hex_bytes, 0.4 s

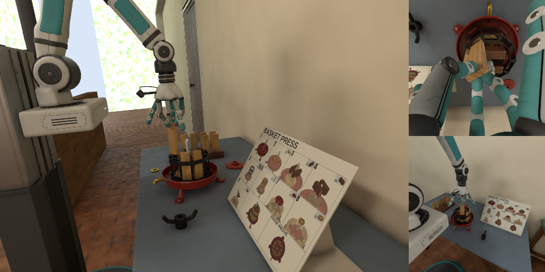R -137 184 916, -1 100 1, 66 0 75, 9, tips 0 -13 146, 96 -32 142, 7 11 146, -7 11 146, -95 -31 143. Base. Camera 470, -2 26 97, 100 7 0

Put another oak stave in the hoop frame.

7EF7FD827800800800FFF80080080080080080080F7F17FF80080080080880C80A800800800
